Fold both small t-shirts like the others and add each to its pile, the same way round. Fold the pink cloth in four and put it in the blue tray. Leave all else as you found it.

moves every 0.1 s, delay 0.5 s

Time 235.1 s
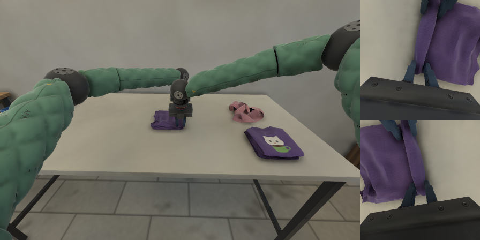C532 R499609404500598521600500499023e607509345 L499609434499598482400499501022e409538354

R496501499 L496501499
R497500498 L496501499500500500500
R498500498
R498501498500500499497 L498501498
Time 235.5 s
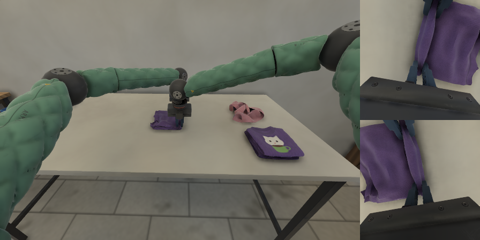C532 R497609405500598521600500499012e606509345 L497609434500598482400500500013e408539354

R499501498500500499495 L499501498500500500495
hold
R498501499 L498501499
hold
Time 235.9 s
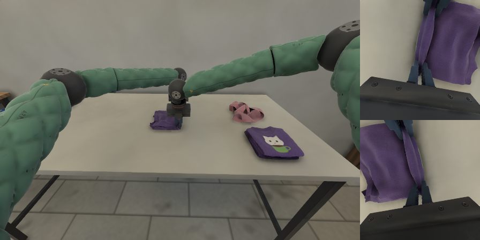C532 R497609405500598521600501499009e605510346 L496609434500598482400500501009e407539354

hold
hold
hold
R497496498 L499496498500501500500
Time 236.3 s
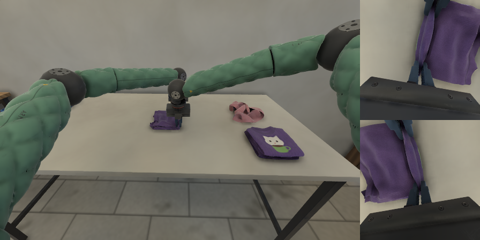C532 R496609405500598521600500499007e605509346 L496609434500598482400500501008e407539354

R495490498500501500500 L499490498e508499502
R494484498 L498484499500501500500
R494478498 L496477499
R494471499 L494470498
R494466499e494491498 L494466498e504490499
R495465499e494490497 L495465499e506489499
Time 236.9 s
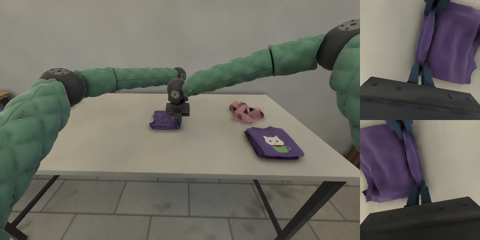C532 R495607404501598521600500498007e604508345 L496607433500598482400500501008e407537353

R496464499e495492498 L495464500e507490500
R497465499e496493498 L496466499e508492500
R497465499e497493498 L497465499e509491499
R498465499500499500500e497494498 L497465499500499500500e509491500
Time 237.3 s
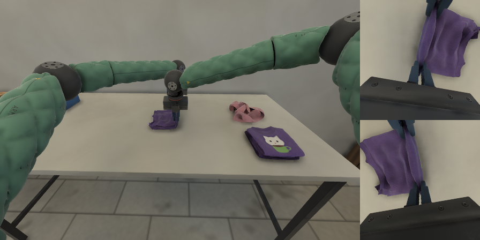C532 R493598404501598521600500498007e603505344 L494598433500598482400500502008e406534352

R499466499500498500500e498495498 L497464499501498500500e509492500
R500465499500497500500e498495498 L497465499500497500500e509492500
R500465499500496500500e499496498 L496466499500496500500e510492500
R501465499500495500500e500497498 L497465499500495500500e510492500
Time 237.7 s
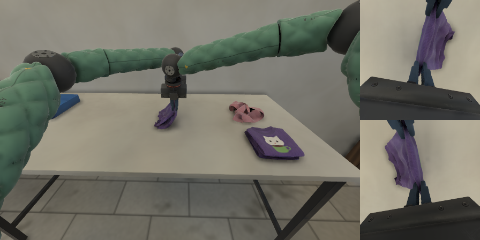C532 R492581404501598521600500498007e603497340 L492581433500598482400500502008e405524350

R505466499500494500500e503498497 L498466498500494500500e511492500
R513471497500492500500e511501496 L505471496500492500500e514493501
R521476495500490500500e518505495 L512476494500490500500e516495502
R528480495500489500500e524507493 L517480494500489500500
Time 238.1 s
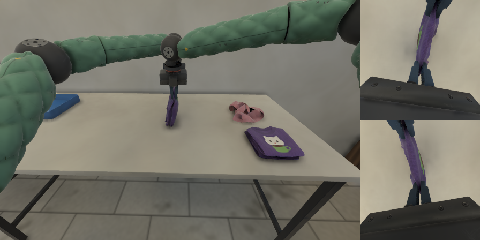C532 R492568404500598521600500501007e604493338 L491568434500598483400500498008e406519349

R530483495500489500500 L518482493500489500500
R530485495500489500500 L519485492500489500500
R529487495499489500500 L519487492500489500500
R530488495499488499500 L519488492500489500500
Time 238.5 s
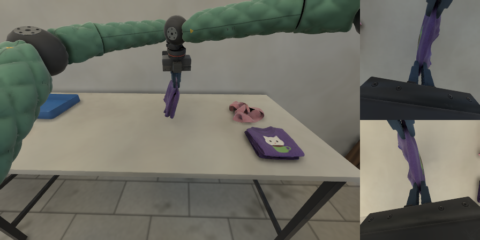C532 R497554404497598521599500514007e611490333 L493554433503598483401500485008e408511347

R530489496500488500500 L519489491500488500500e517497502
R531490496500488500500 L520490490500488500500e517496501
R531491495500489499500 L520491491501488500500
R531493496500488499500e522513490 L521493491500488500500
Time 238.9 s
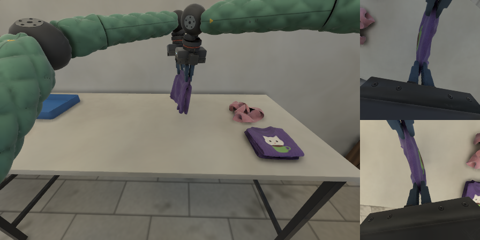C532 R510548402493598520595500531007e623492327 L501548430505598483405500469008e412508346

R531494497500488500500e521514490 L521493490500488500500
R532495497500488500500e521516491 L521494490500488499500
R532495497500487500500e520516492 L521495490500487499500
R531496498500487500500 L522496490500487500500
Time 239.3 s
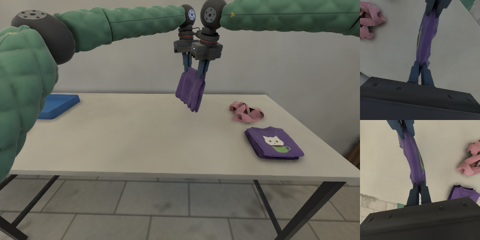C532 R523544401490598518589500545007e632496323 L509544427507599484411500455008e415505346

R532496499500488500500 L523496490500487500500
R533496499500488499500 L523497489500487500500e520499502
R532496499500487499500 L523497489500487500500e520498501
R531496498500487500500 L523496489500487500500e521499501
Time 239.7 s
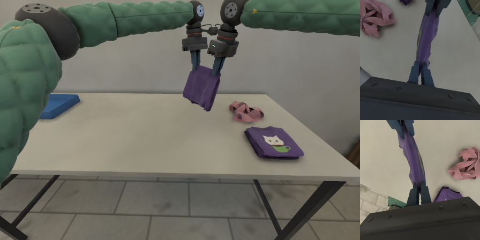C532 R539542400487598516578500563007e646502315 L520542423511598486422500437008e420502345

R532497498500487500500 L524496489500487500500e522500501
R532497499500487500500 L524497489500487500500e522501501
R532497500500488500500 L525497489500487499500e523501502
R532498500500488500500 L526497489500488499500e524500501
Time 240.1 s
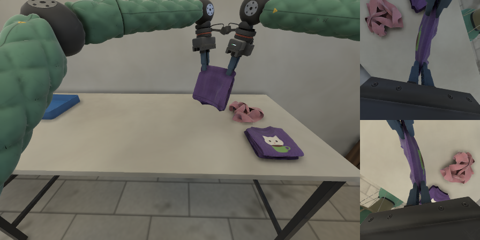C532 R553541400484598513565500576007e654508309 L531541419513599489435499424008e425499344

R532498500500488499500 L526497488501488500500
R531497500500488499500 L527498488501488500500
R532497500500488500500 L527498489500488500500
R532498501500488500500e507509494 L529499489500488500500e532502500
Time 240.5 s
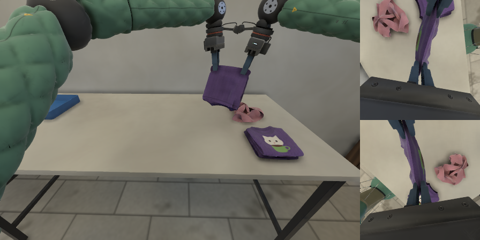C532 R568540400481598510549500587007e661513304 L542540414515598491452499412008e431496343

R533500501500489499500e506508495 L529499490500488500500e533501498
R532499500500489499500e505509496 L529499490500489500500e533503499
R532499500500489500500e505510497 L529500490500489499500e533505500
R532501501500489500500e505509497 L531501489500489499500e535505499
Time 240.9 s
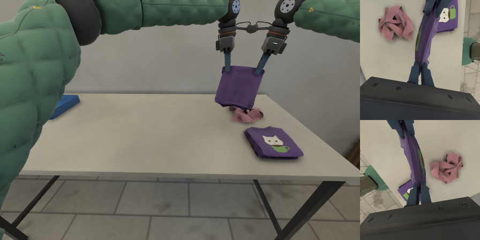C532 R580540401480598507534500594007e665517300 L553540411516599494466500406008e437493342

R531502501500490499500 L530501490500490500500e535507498
R528502501500491499500 L527501492500491500500e534508498
R522501500500493500500 L521502493501493500500
R514500500500495500500 L514501495501495500500
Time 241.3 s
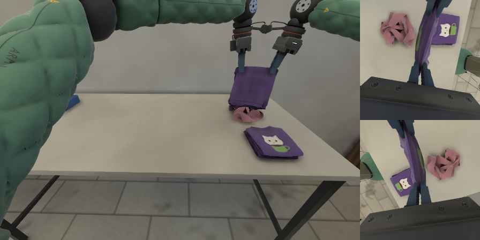C532 R597541402479598503515500599007e670521295 L568541406517599497485500401008e450491340

R510499500500496499500 L509500497500496499500
L504499498
hold
R499498498 L499498498
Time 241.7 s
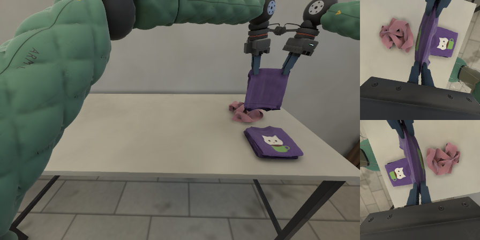C532 R609542402479598500502500600007e672524292 L580542403517599500498500400008e460490338

hold
hold
hold
hold
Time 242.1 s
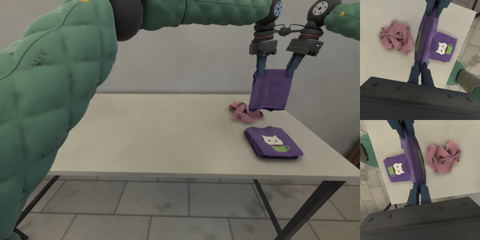C532 R612543403480598499499501600007e672525292 L583543402518598500501500400008e462491338

hold
hold
hold
hold
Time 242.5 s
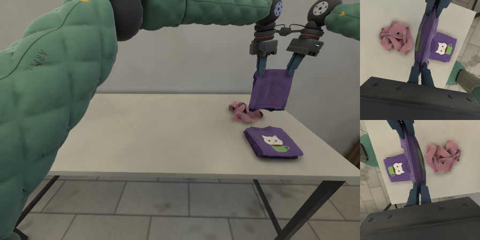C532 R612543403480598499499500600007e672525292 L583543402518598500501500400008e462491338

hold
hold
hold
hold
hold
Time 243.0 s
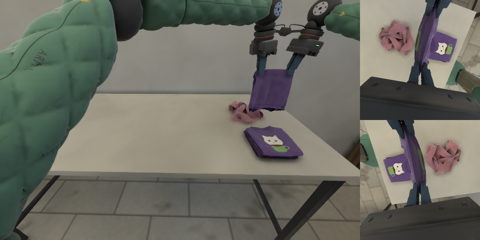C532 R612543403480598499499500600007e672525292 L583543402518598500501500400008e462491338

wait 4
R499501498 L499502499
R499505499 L499506499
R499510499500500501500 L498510499
R499514499 L498513500e510512505
R499518499 L499518499e510513505
R499520499 L499521498e509516508
R499521497501500500500 L499521497e507516508
R498521494502499500500 L498521495501499500500
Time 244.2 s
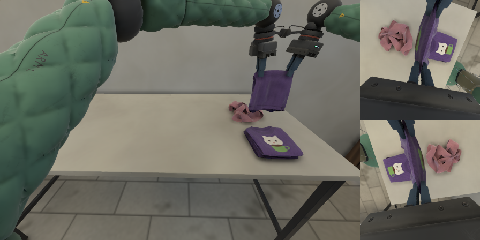C532 R612545403480598499499500600007e673526292 L583545402518598500501500400008e462492339

R499519489503499500500 L499519490503499500500
R499515485503500500500 L499515485504500500500
R500511481504500500500 L499511480504500500500
R499507479505500500500 L499507478504500500500e502496497
